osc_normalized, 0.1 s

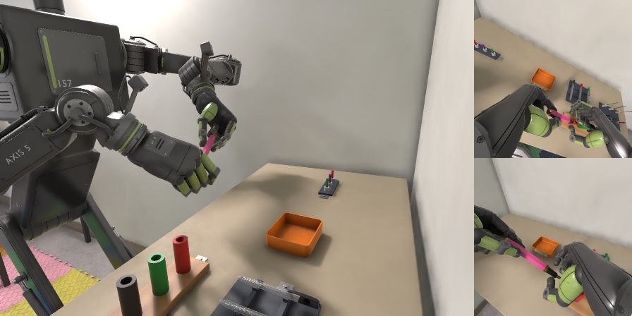R 479 -55 905, -8 55 -83, 99 14 -1, 14, tips 17 26 106, 17 68 108, 7 43 74, -10 40 66, -21 39 59. L 467 15 965, 11 -81 -57, -79 -42 45, 1, tips 16 -36 124, 16 -58 125, 7 -45 63, -10 -43 56, -22 -42 51. Base. Camera 786 -435 1087, -47 84 -27, 88 48 -4

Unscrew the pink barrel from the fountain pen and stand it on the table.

[0.000, 0.000, 0.000, 0.000, 0.000, 0.000, 0.70, 0.000, 0.000, 0.000, 0.000, 0.000, 0.000, 0.000, 0.000, 0.000, 0.000, 0.000, 0.000, 0.000, 0.000, 0.000, 0.002, -0.001, 0.002, 0.000, 0.000, 0.000, 1.00, 0.000, 0.000, 0.000, 0.000, 0.000, 0.000, 0.000, 0.000, 0.000, 0.000, 0.000, 0.000, 0.000, 0.000, 0.000, 0.000, 0.000, 0.000]
